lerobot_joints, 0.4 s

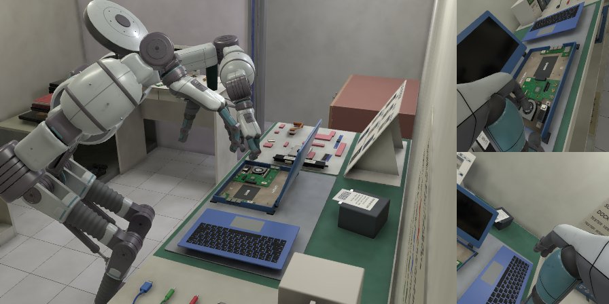R joints 138 92 -64 118 -97 94 -143, 560 -537 310, 1 0 -100, 97 -25 1, 119, tips 21 -14 152, 30 130 154, 6 130 155. L joints 137 34 -99 119 78 -54 31, 634 -75 54, -1 7 -100, -52 85 6, 29, tips 24 -24 133, 24 -92 135, 9 -54 92. Torso joints 276. Base. Camera 718 -1581 754, -9 91 -41, 100 10 -1
{"right_j1.pos": 137.6, "right_j2.pos": 91.8, "right_j3.pos": -63.6, "right_j4.pos": 117.9, "right_j5.pos": -96.6, "right_j6.pos": 94.4, "right_j7.pos": -142.7, "right_grip.pos": 100, "right_thumb_x.pos": 21.3, "right_thumb_y.pos": -13.6, "right_thumb_z.pos": 151.9, "right_index_x.pos": 29.9, "right_index_y.pos": 129.6, "right_index_z.pos": 153.6, "right_middle_x.pos": 5.8, "right_middle_y.pos": 130.3, "right_middle_z.pos": 154.5, "left_j1.pos": 136.9, "left_j2.pos": 34.4, "left_j3.pos": -99.3, "left_j4.pos": 118.9, "left_j5.pos": 78.0, "left_j6.pos": -53.8, "left_j7.pos": 31.0, "left_grip.pos": 24, "left_thumb_x.pos": 24.4, "left_thumb_y.pos": -23.7, "left_thumb_z.pos": 133.4, "left_index_x.pos": 24.5, "left_index_y.pos": -91.9, "left_index_z.pos": 135.1, "left_middle_x.pos": 8.6, "left_middle_y.pos": -54.1, "left_middle_z.pos": 91.6, "t1.pos": 276.1, "forward.pos": 0.0, "left.pos": 0.0, "turn_left.pos": 0.0}

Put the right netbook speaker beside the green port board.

{"right_j1.pos": 137.5, "right_j2.pos": 91.8, "right_j3.pos": -63.7, "right_j4.pos": 117.9, "right_j5.pos": -96.6, "right_j6.pos": 94.3, "right_j7.pos": -142.7, "right_grip.pos": 100, "right_thumb_x.pos": 21.2, "right_thumb_y.pos": -13.5, "right_thumb_z.pos": 151.9, "right_index_x.pos": 30.0, "right_index_y.pos": 129.5, "right_index_z.pos": 153.6, "right_middle_x.pos": 5.7, "right_middle_y.pos": 130.2, "right_middle_z.pos": 154.5, "left_j1.pos": 135.4, "left_j2.pos": 33.2, "left_j3.pos": -97.2, "left_j4.pos": 125.6, "left_j5.pos": 59.3, "left_j6.pos": -75.9, "left_j7.pos": 76.1, "left_grip.pos": 25, "left_thumb_x.pos": 24.4, "left_thumb_y.pos": -22.9, "left_thumb_z.pos": 133.2, "left_index_x.pos": 24.3, "left_index_y.pos": -91.9, "left_index_z.pos": 135.0, "left_middle_x.pos": 8.6, "left_middle_y.pos": -54.1, "left_middle_z.pos": 91.9, "t1.pos": 277.0, "forward.pos": 0.1, "left.pos": 0.0, "turn_left.pos": 0.0}
